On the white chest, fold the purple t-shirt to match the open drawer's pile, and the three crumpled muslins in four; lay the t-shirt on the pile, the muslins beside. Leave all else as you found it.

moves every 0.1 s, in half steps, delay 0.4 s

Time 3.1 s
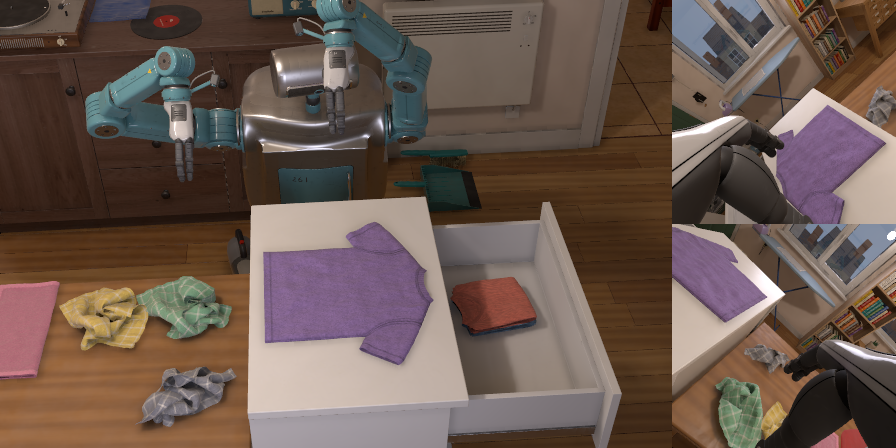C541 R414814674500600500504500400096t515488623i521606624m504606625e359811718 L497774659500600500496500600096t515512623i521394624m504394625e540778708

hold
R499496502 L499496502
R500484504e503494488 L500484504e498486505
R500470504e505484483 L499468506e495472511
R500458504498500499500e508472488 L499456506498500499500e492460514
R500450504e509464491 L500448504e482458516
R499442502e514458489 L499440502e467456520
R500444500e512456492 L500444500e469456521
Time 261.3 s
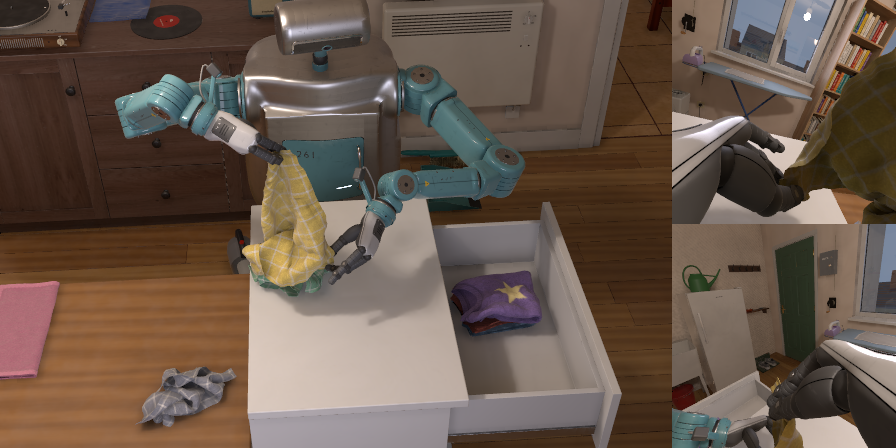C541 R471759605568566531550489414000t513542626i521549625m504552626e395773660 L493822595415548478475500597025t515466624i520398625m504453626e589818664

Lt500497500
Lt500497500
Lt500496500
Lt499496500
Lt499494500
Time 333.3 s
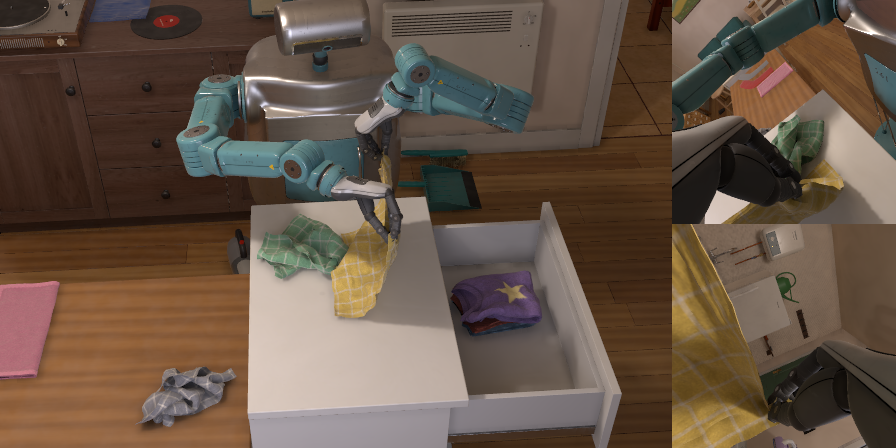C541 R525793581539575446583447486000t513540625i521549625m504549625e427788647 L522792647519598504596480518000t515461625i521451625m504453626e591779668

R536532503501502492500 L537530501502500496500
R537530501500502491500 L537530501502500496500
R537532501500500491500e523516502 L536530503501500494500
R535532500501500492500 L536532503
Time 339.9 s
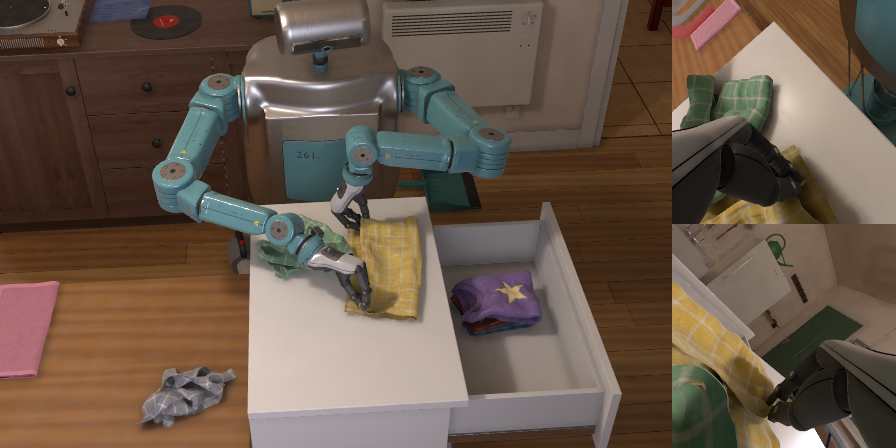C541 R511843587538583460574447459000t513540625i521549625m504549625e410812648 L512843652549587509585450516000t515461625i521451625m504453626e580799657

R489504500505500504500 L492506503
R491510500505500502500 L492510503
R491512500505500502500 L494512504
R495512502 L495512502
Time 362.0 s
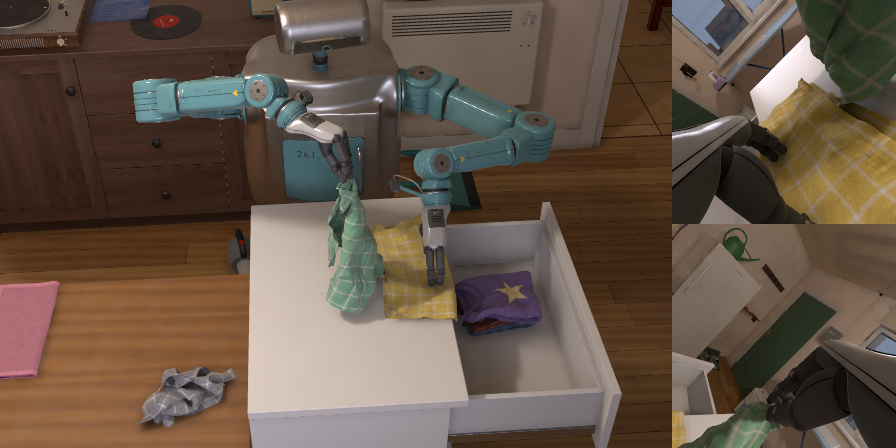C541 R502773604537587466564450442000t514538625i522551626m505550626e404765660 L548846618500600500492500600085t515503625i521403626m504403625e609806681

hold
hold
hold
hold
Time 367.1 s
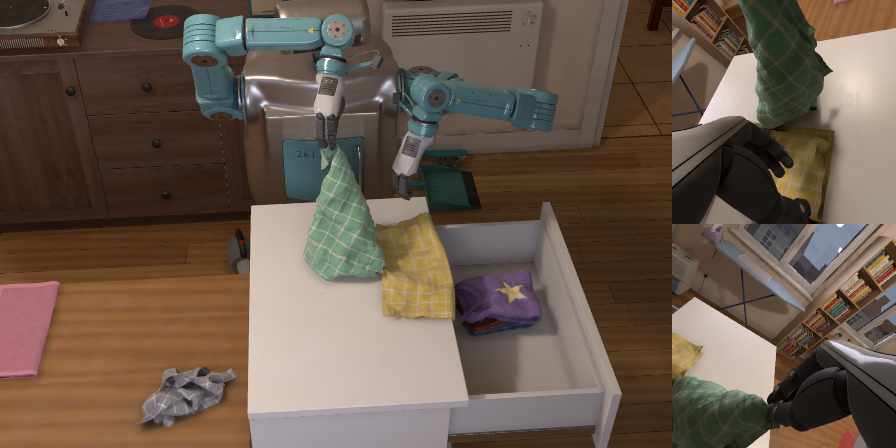C541 R495780641497600492471491405000t514538625i522551626m505550626e431741678 L538817653515595526549470582037t515482625i521428626m505430625e609789682

R504500500500506500500 L474502504500468500500t500499500i500499500
R504500500500506500500e506502501 L476502505497468501500t500499500i500499500e484480493
R506500501500504500500e512498508 L479502504497466503500
R506500501500504500500 L479504504497466503500
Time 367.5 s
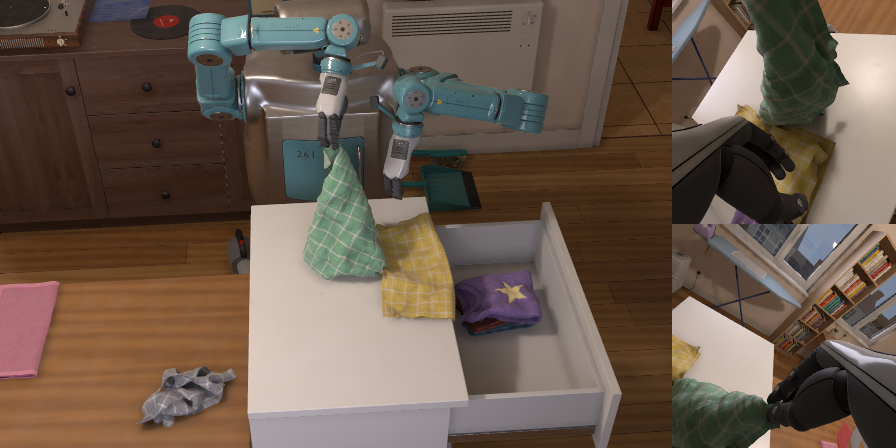C541 R496779641497600492467491406000t514538625i522551626m505550626e434740678 L532817654511593535528463589027t515476624i521434625m505433625e601785675

R506498501500504500500 L481506504498468504500
R504500500500504500500 L481506504497468503500
R504500500500504500500 L481506504497466503500
R504500502500506500500 L480506506498466504500
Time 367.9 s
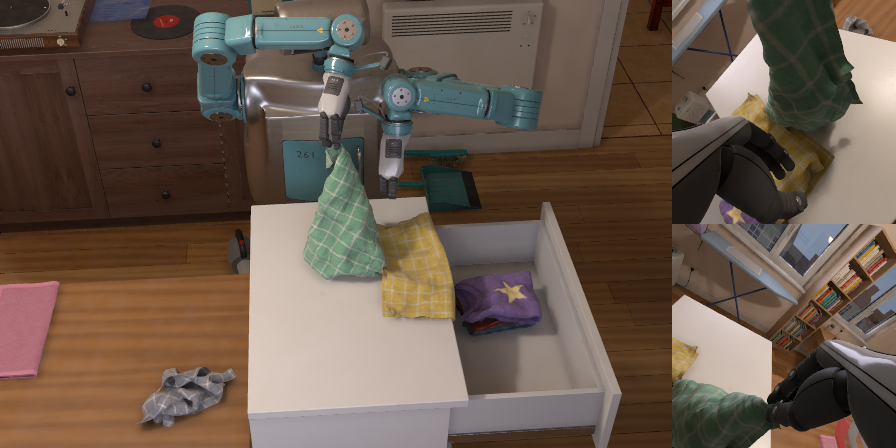C541 R497780641497600492463491407000t514538625i522551626m505550626e436740679 L526818654502593536506464593026t515474624i521433625m505433625e598781673

R504500502 L480506506499468502500
R504500500500504500500 L482506507497468501500
R504500500500504500500e510508491 L480506506497466503500
R504500500500506500500e510512487 L478506505497466503500
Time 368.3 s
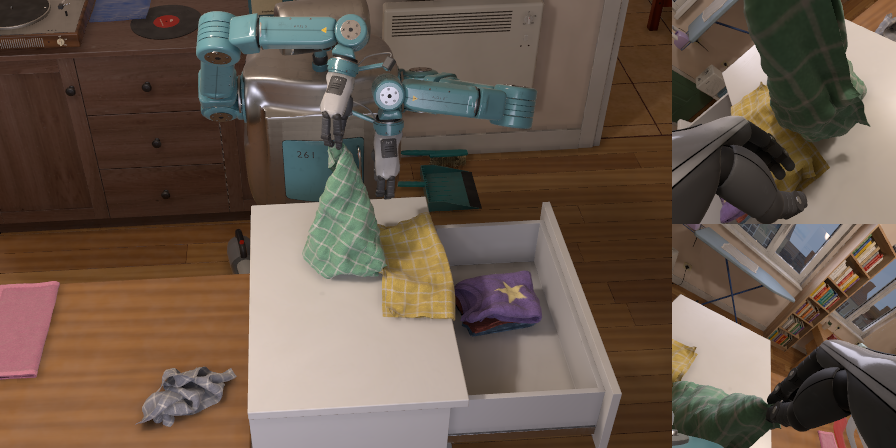C541 R498779641496600492461491408000t514538625i522551626m505550626e438740680 L522819655491594533484466593026t515474624i521433625m505433625e594779671

R506500501e509510489 L479506504497468503500
R504498500500504500500 L476506505492470503500e474474495
R504500500500506500500 L475506506485472504500e473464501
R504500500500506500500 L475506506482472505500e466456507
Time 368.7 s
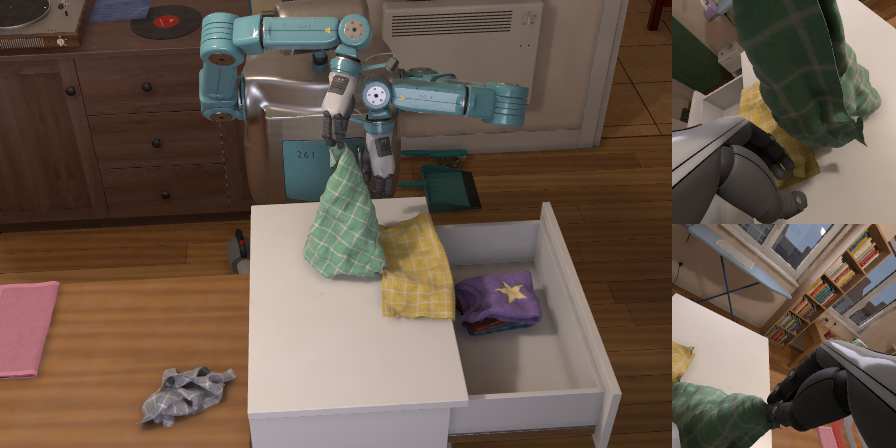C541 R499779642496600492457491410000t514538625i522551626m505550626e440741679 L517820657481594527460467586026t515474624i521433625m505433625e589776668

R504500500500506500500 L475506506483472503500
R504500500 L473506506481472503500
R504500500500504500500 L472506505481472503500
R504498502500506500500 L471508507481472503500e443462501
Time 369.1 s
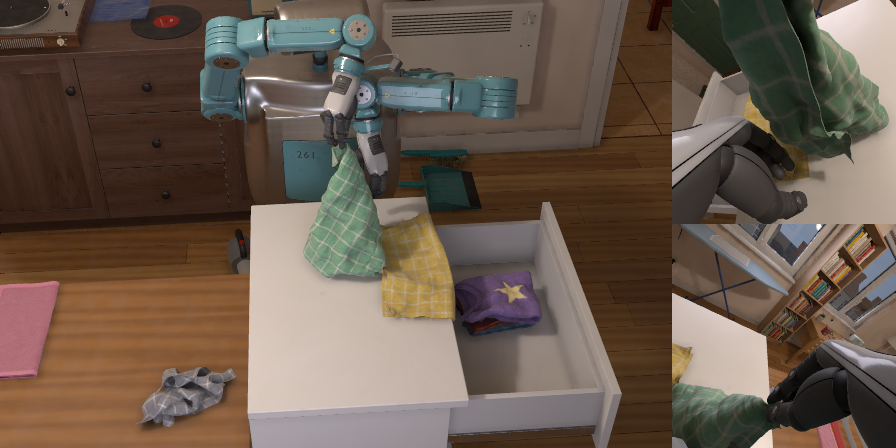C541 R500779641496600493454491412000t514538625i522551626m505550626e442742678 L511822657474595515444472578026t515474624i521433625m505433625e583771667

R504498502500506500500 L473508506483474503500e442460507
R504500502 L475506506486480502500e448448523
R503502499500502500500 L480506506490484502500e450428548
R503500499500504500500 L483508510493488501500e434392595
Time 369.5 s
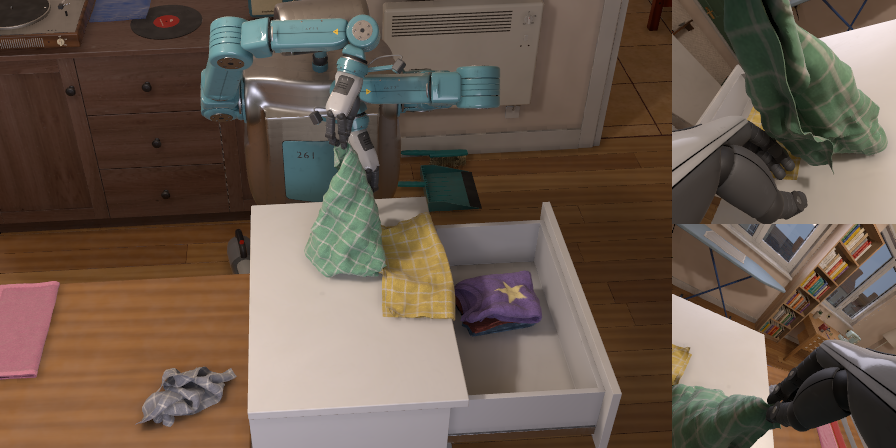C541 R501779641495600493451491413000t514538625i522551626m505550626e444743678 L505823658471596497429481568026t515474624i521433625m505433625e573764666

L487504505490486502500e418378639
R501498503498502499500 L487498499490484502500e420412626
R502500501 L487496494492486503500e437456583
R503500497500502500500 Le465482539
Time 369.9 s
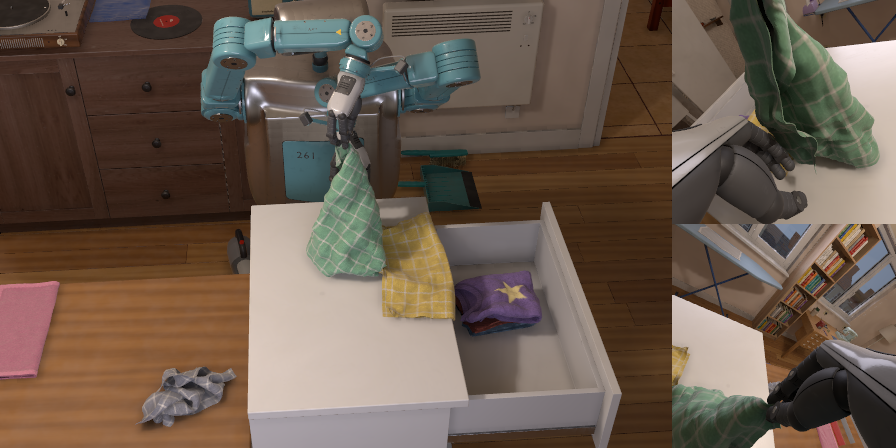C541 R502779641495600493449491415000t514538625i522551626m505550626e446743679 L501825658471594484421485559026t515474624i521433625m505433625e561752672

L496500498
L499500502500500500500
hold
hold
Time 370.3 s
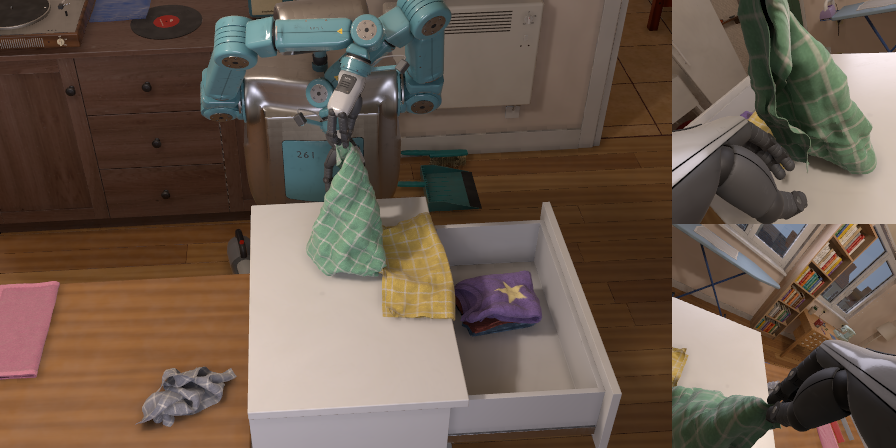C541 R502779642495600492447491416000t514538625i522551626m505550626e447743679 L498825658471592475415488551026t515474624i521433625m505433625e546734695

hold
L500500500501506498500
L499500502503512497500e519508482
L499500502507522494500e533516464
L500498500510528491500e540524454
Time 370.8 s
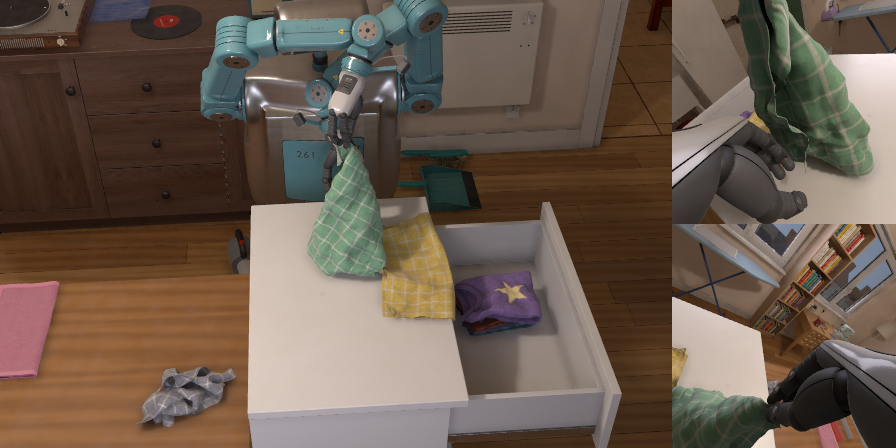C541 R503779642495600493446491416000t514538625i522551626m505550626e447743679 L498825658471592475415488551026t515474624i521433625m505433625e544733697

R500500500 L499498497511530490500e541528453
L496498498511532490500e538530454
L496498498511532490500e536532455
L496498498510532491500e533536456
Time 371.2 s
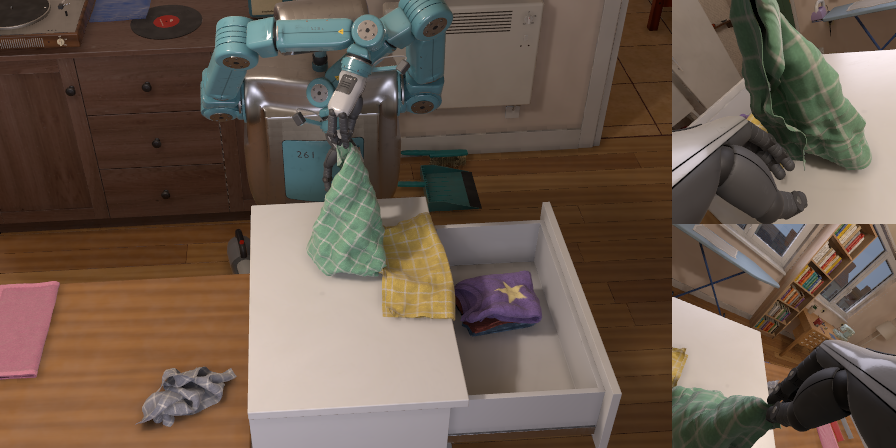C541 R502779642495600493446491416000t514538625i522551626m505550626e447743679 L498825658471593478418488556026t515474624i521433625m505433625e548735693

L496500498510530491500e529536458
L496500498513530490500
L496500498513532490500
L496500500511532490500
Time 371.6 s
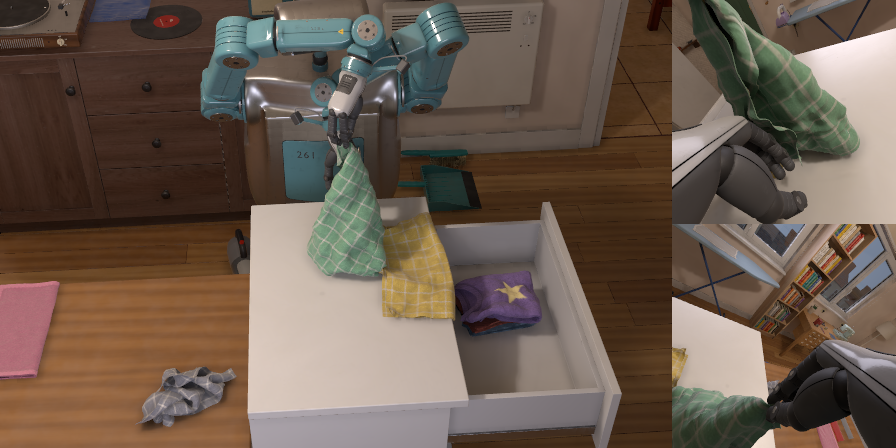C541 R502779642495600493446491416000t514538625i522551626m505550626e447743679 L497825659475596492432488572026t515474624i521433625m505433625e556741683

L496500500509530489500
L495500498509530489500
L495500498508532488500
L494502499506532487500
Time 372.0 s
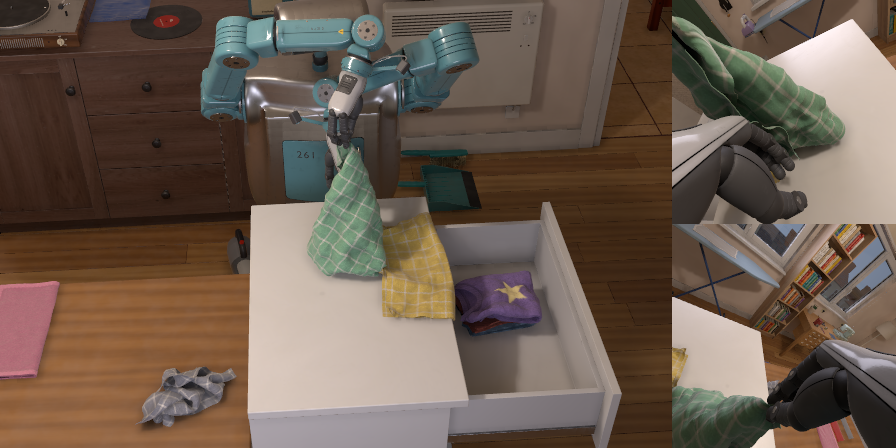C541 R502779642495600493446491416000t514538625i522551626m505550626e447743679 L497825659482598507451485586026t515474624i521433625m505433625e561747677

L492502499506530487500
L492502499506530487500
L492502499506532487500
L492502499506532487500
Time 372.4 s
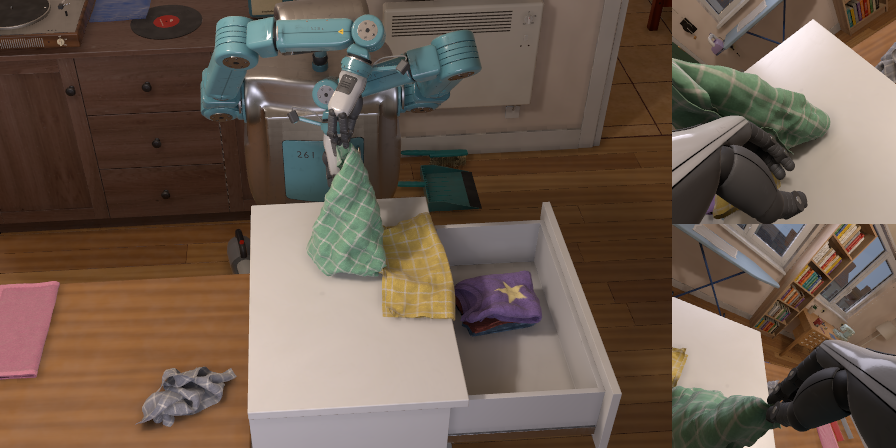C541 R502779642495600493446491416000t514538625i522551626m505550626e447743679 L496825659493598516470483594026t515474624i521433625m505433625e562750674

L494502499507530485500
L494502499507530485500
L493504501506532487500
L496504500504532486500e488502497
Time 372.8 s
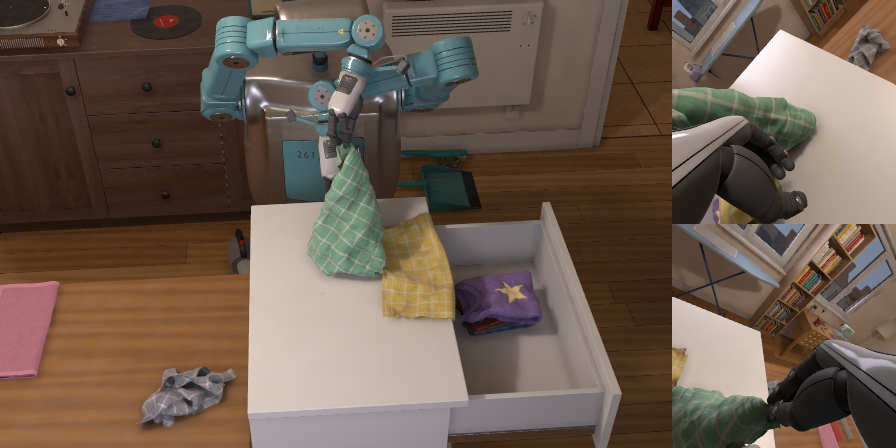C541 R503779642495600493446491416000t514538625i522551626m505550626e447743679 L495825659507598520490481598026t515474624i521433625m505433625e560752672

L496502500504530486500
L496502500503530488500
L498504499503532488500
L499504497503532488500
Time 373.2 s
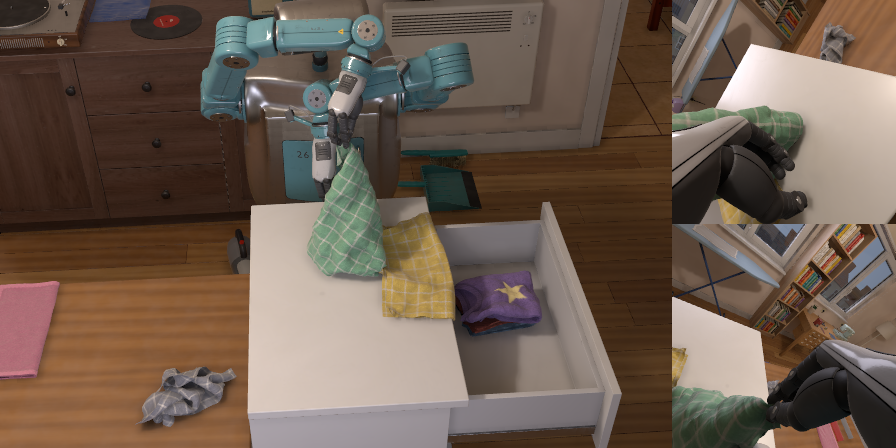C541 R502779642495600493446491416000t514538625i522551626m505550626e447743679 L494826659522595521511476596026t515474624i521433625m505433625e558754669

L497504497503532488500
L498504495503532488500
L499504493503532488500
L499504493503532488500
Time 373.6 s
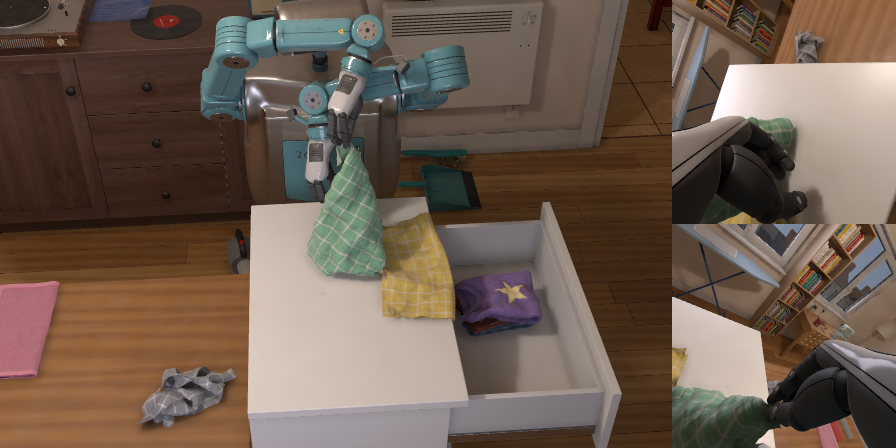C541 R502779642495600493446491416000t514538625i522551626m505550626e447743679 L494826659535592517530472591026t515474624i521433625m505433625e556755668

L499504493503532488500
L499504493503532488500
L498504495504526491500
L498504495502518495500
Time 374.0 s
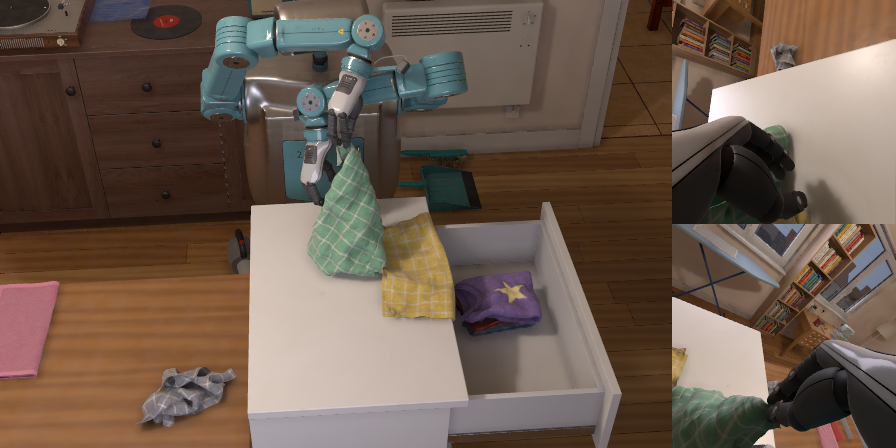C541 R502779642495600493446491416000t514538625i522551626m505550626e447743679 L494827658545589510545467583026t515474624i521433625m505433625e555757667

L499502497502510496500
Le498494504
hold
hold
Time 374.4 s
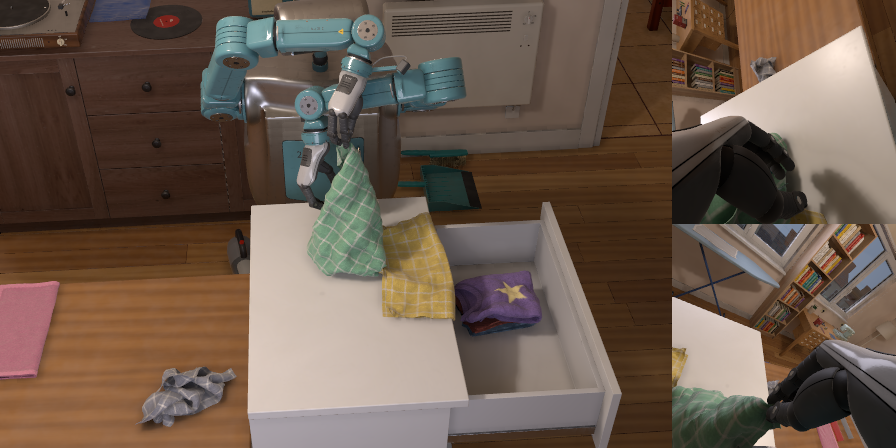C541 R503779642495600493446491416000t514538625i522551626m505550626e447743679 L494827656554584500561460568026t515474624i521433625m505433625e554759665

hold
L504500495
L507500490
L509502484
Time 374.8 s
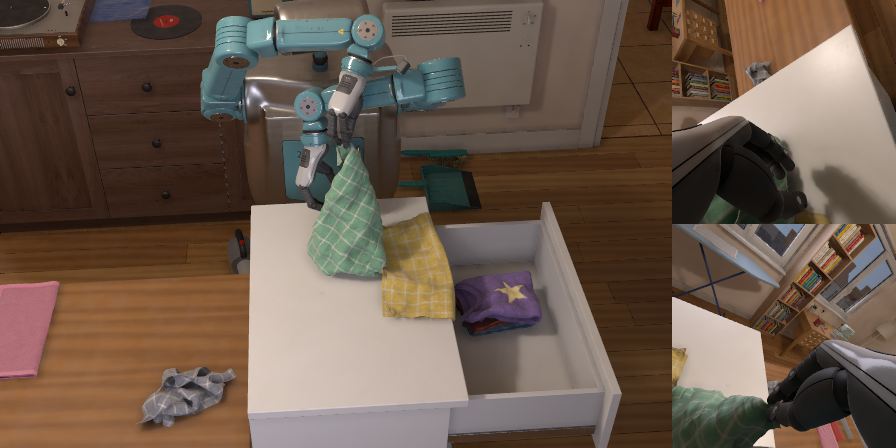C541 R502779642495600493446491416000t514538625i522551626m505550626e447743679 L494828655556583498564459565026t515474624i521433625m505433625e553759665

L513504480
L514504478
L514502478
L510502483
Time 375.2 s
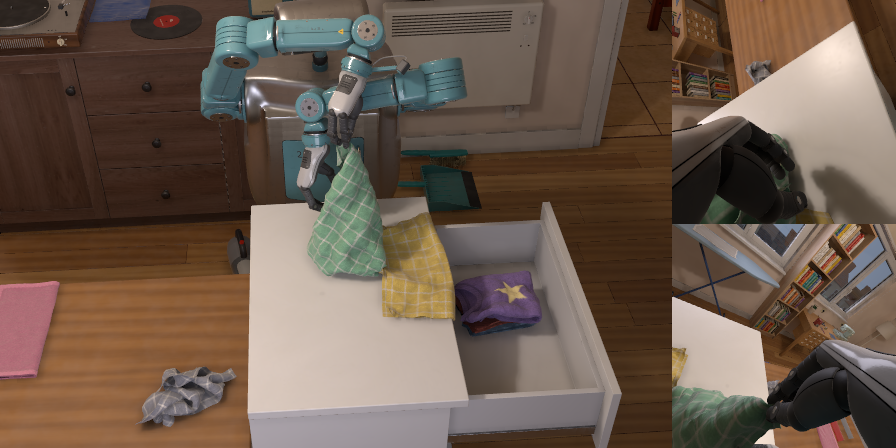C541 R502779642495600493446491416000t514538625i522551626m505550626e447743679 L495828654556583498563459565026t515474624i521433625m505433625e554759665

L508502488
L503502493
hold
hold
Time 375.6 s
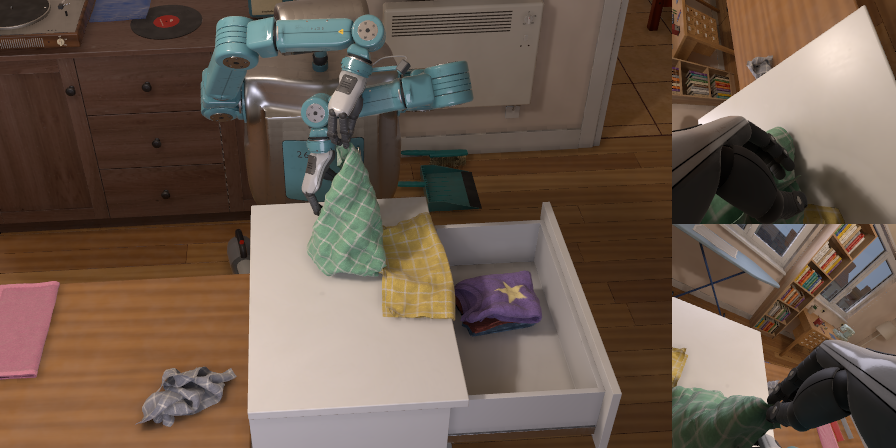C541 R503779642495600493446491416000t514538625i522551626m505550626e447743679 L498828649556583498563459565026t515474624i521433625m505433625e557761664

hold
Lt500495500i500505500m500505500
hold
Lt500495500i500505500m499505500
Lt500496500i500505500m499505500
Lt500496500i500505500m500505500
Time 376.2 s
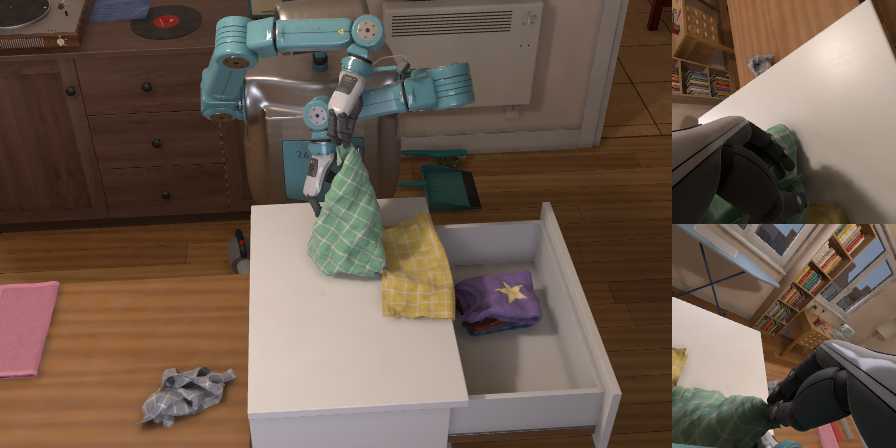C541 R502779642495600493446491416000t514538625i522551626m505550626e447743679 L498829648556583499563459565026t515474624i521433625m505433625e558761664

Lt500496500i500505500m500506500
Lt500496500i500505500m500506500
Lt500496500i500505500m500506500
Lt500495500i500506500m500506500
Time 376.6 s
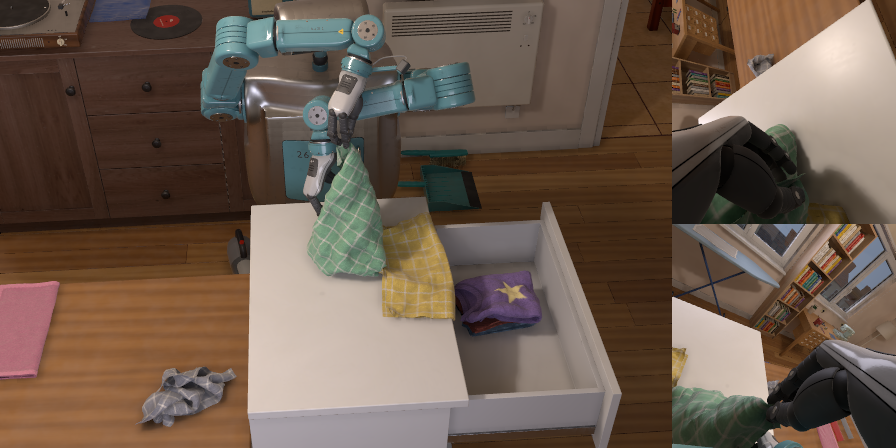C541 R503779642495600493446491416000t514538625i522551626m505550626e447743679 L498829648556583498563459565016t515469624i521438625m504438626e558761664

Lt499495500i500506500m500506500
Lt499495500i500506499m500506500
Lt500493500i500506498m500505499
Lt500494498m500503498
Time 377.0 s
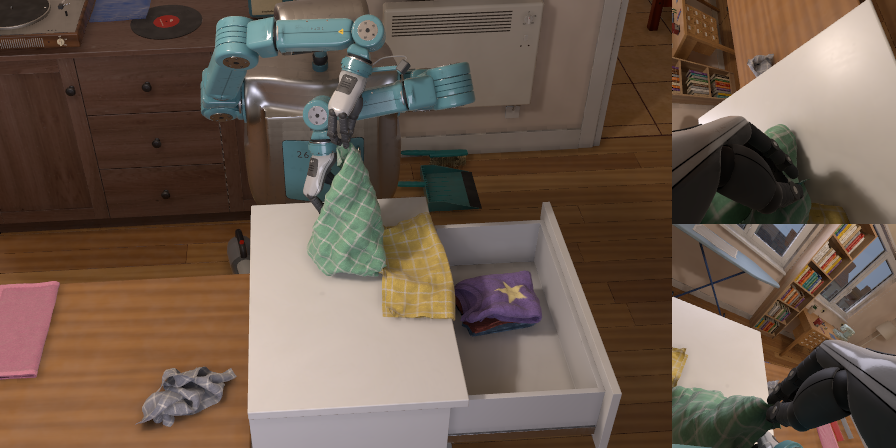C541 R503779642495600493446491416000t514538625i522551626m505550626e447743679 L498829648556583498563459565003t516464624i521445626m504446626e558761664

Lt500490496i499507497m501505497
Lt500489496
hold
R498500499
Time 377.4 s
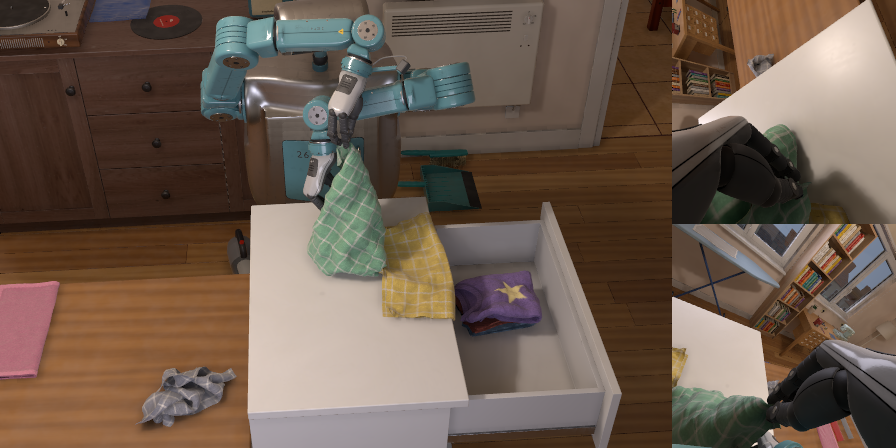C541 R503779642495600493446491416000t514538625i522551626m505550626e447743679 L498829648556583498563459565000t515463626i522448626m504450627e558761664

R491500491500494500500 L504496502497504501500
R480500482500490500500 L506494501497506501500
R468500473503484499500 L508492501498510499500
R460502467503478499500 L510490502498514499500
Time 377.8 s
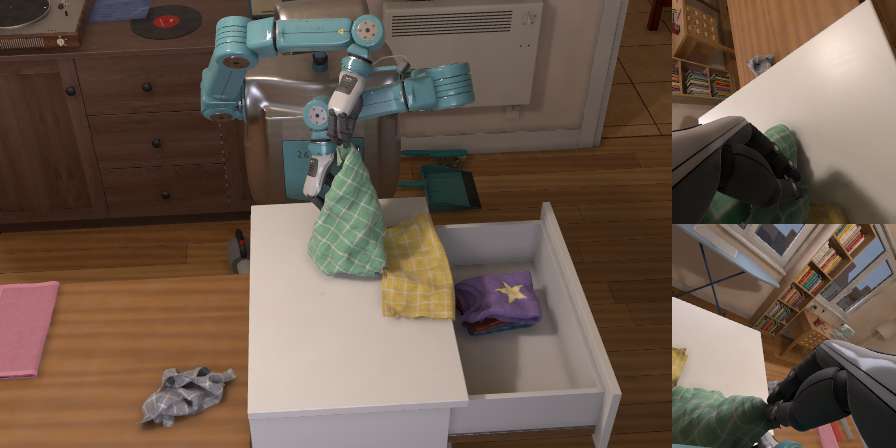C541 R502779642495600493446491416000t514538625i522551626m505550626e447743679 L498829648556583498563459565000t515463625i522449625m504451626e558761664

R459502469501476498500 L513488501498518499500
R464502473500478500500 L513488501499520497500
R467502476500478500500 L513488501501522494500
R470502478500478500500 L513488501500526491500
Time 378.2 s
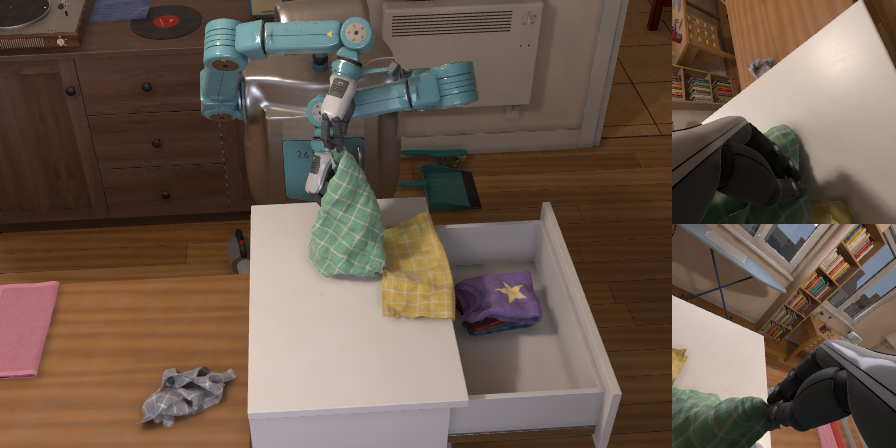C541 R498779637496600493454492412000t514538625i522551626m505550626e442743677 L500827648556583494567460562000t515463625i522449625m504451626e560761665

R471504481497480501500 L513488501502528490500
R475504482497480501500 L512488499502528490500
R476506485497480501500 L512488499502528490500t500490497e515496507
R475506487498480499500 L512486499501530492500
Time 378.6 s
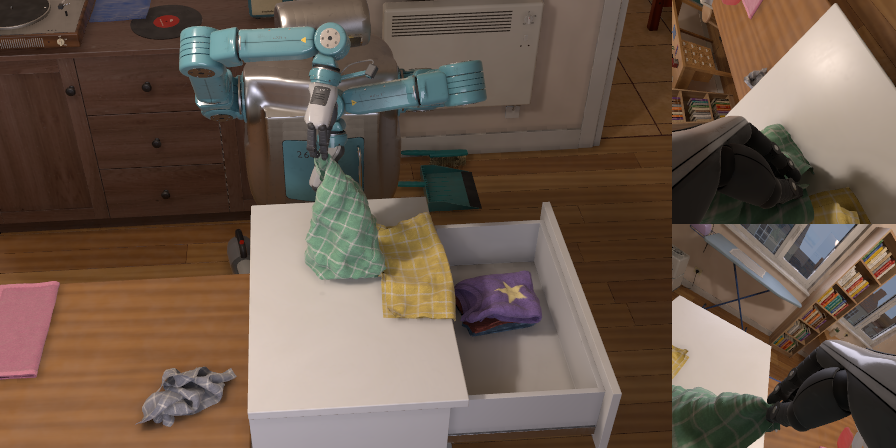C541 R490780632498600493469493405000t514538625i522551626m505550626e429745673 L503825648556581485575458552000t515463625i522449625m504451626e565761666

R475504491498480499500 L510486498501530492500
R479500493497480501500 L511486496500528489500
R480500496496484500500 L511484494498528490500
R480500496494488499500e468504508 L511482494498528490500
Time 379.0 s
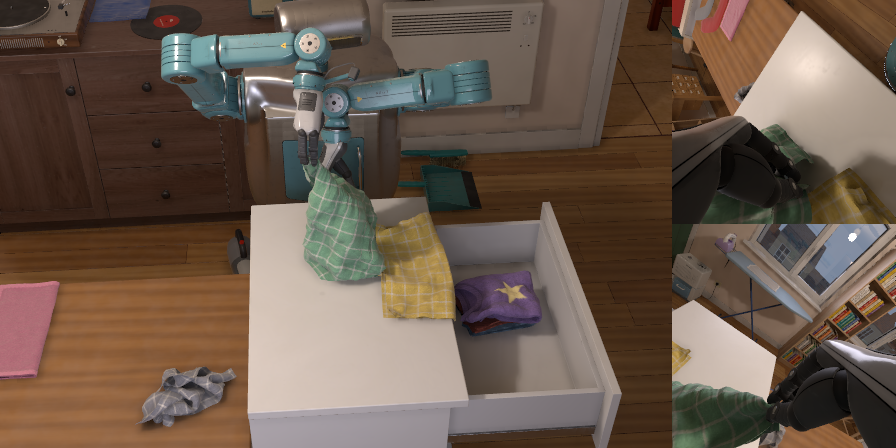C541 R485781628498600491484491402000t514538625i522551626m505550626e420747671 L505822647557578474581452535000t515462625i522449626m504452626e568761666

R479498497494490499500 L510484491498528490500
R481498498496490500500 L511482490495528491500
R482498496496490500500 L510482487495528491500
R484498497494490499500 L510482487496528489500
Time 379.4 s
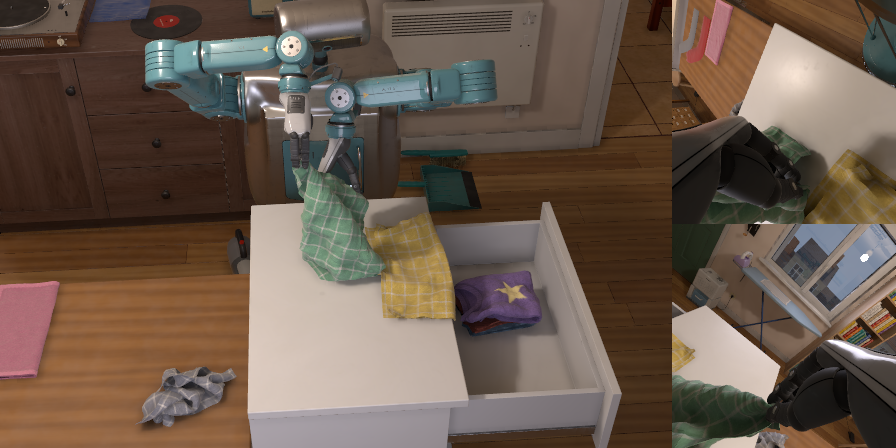C541 R480781627500599488497488401000t514538625i522551626m505550626e411750670 L507818646555574461583447517000t516462625i522449626m504452626e571761667

R483496499494490499500 L511480485496528489500
R483496499496490500500 L511480485495528491500
R483498499496490500500 L510480483495528491500e516498509
R486498498494490499500 L510480483496528489500
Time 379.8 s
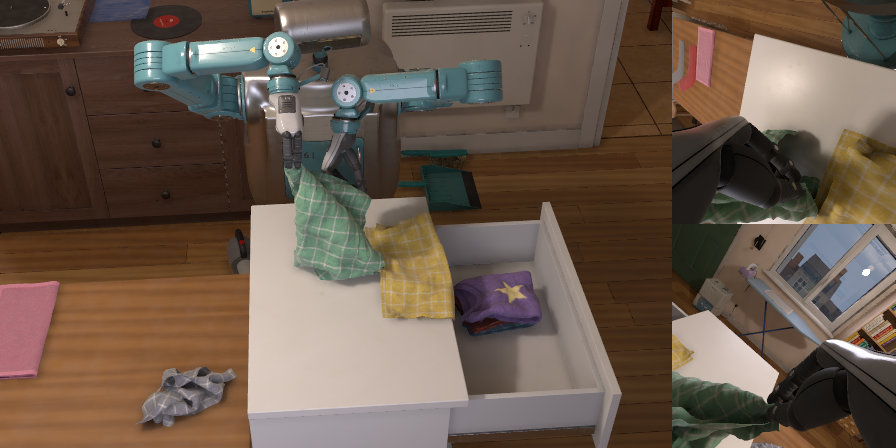C541 R476781626501599484504484401000t514538625i522551626m505550626e405751672 L509815643551569448581442502000t516462625i522449626m504452626e574762668

R485498500494490499500 L507480484496528489500
R485498500494490499500 L507480484496528489500
R487498501494492499500 L507480484496528489500
R488498501492494499500 L505482485497526488500
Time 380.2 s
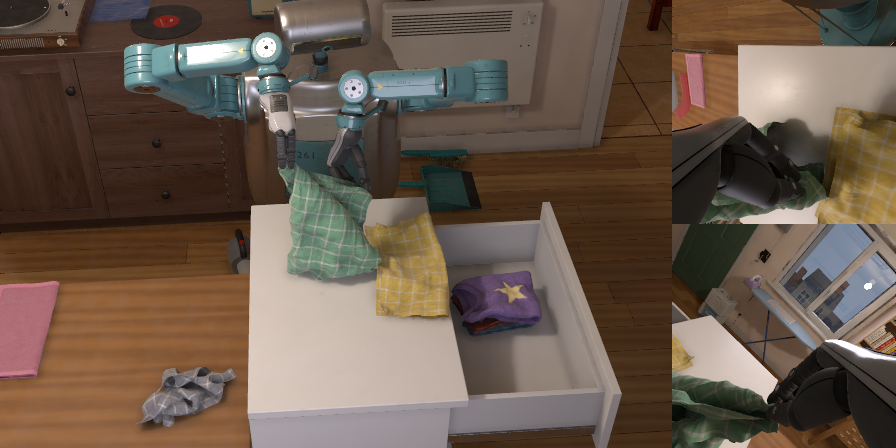C541 R473780626502598481511481402000t514538625i522551626m505550626e399753673 L511811640544564437577437489000t515462625i522449626m504452626e578762669

R488500501492496499500 L505482485496526485500
R488500501492496499500 L505482485496526485500
R488500503492496499500 L505480483496526485500
R489500504492498499500 L505480483496526485500
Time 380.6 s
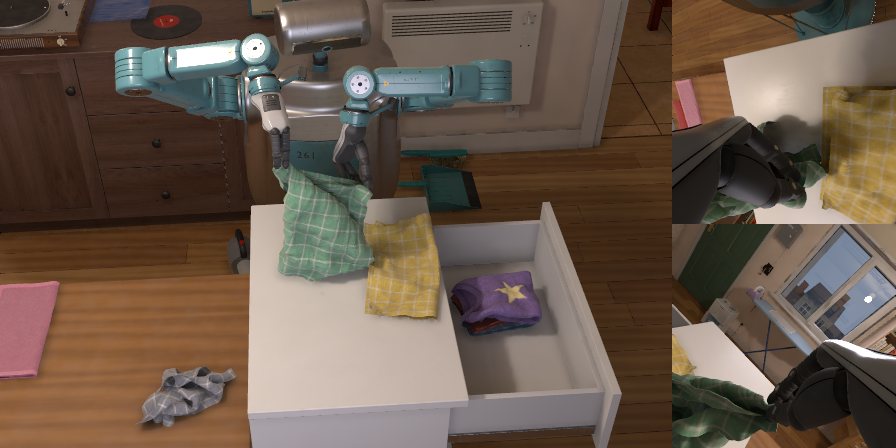C541 R470780625504597475517475405000t515538625i522551626m505550626e394756674 L512806636534559426567430474000t515462625i522449626m504452626e580763670

R489500504490498498500 L504480482494526484500
R489500504490496498500 L504480482495524482500
R489500504492496499500 L504480482497524483500e498492504
R490502507492498499500 L504480482496526485500e500494504
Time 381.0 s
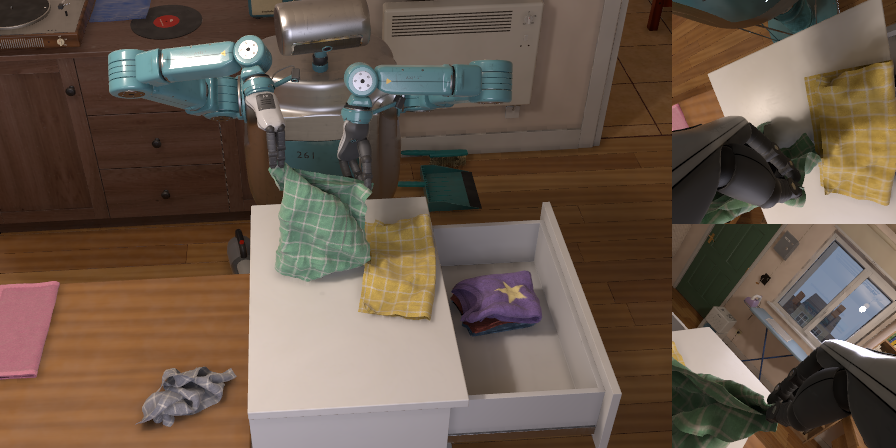C541 R468780626506595469520469407000t515538625i522551626m505550626e389758675 L513801632525553419553423465000t515462625i522450625m504452626e580763670

R492502508492498499500 L506480481496526485500e502494505
R493500506492496499500 L506480481496524485500e501498503
R493498506493496497500 L503484484497520488500
R494500504495498498500 L500488489497514492500i499506498
